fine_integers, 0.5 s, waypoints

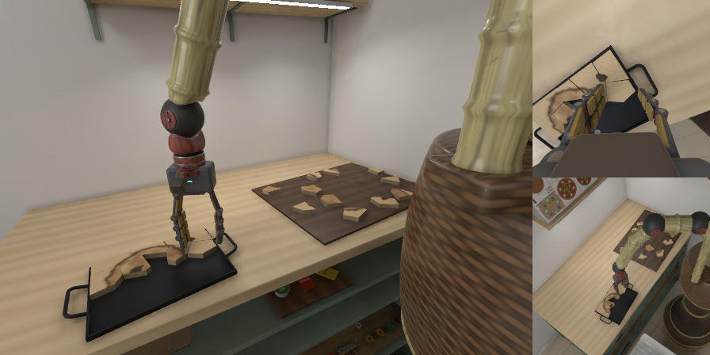R 279 545 47, 0 1 -100, -1 -100 -1, 69. Base. Camera -232 392 385, 93 -1 -36, -3 -100 -5
27880,54521,4697,-31356,146,7,6869,0,0,0

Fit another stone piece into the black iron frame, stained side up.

40590,40319,7023,-30380,8182,-9,7669,24,-16,0
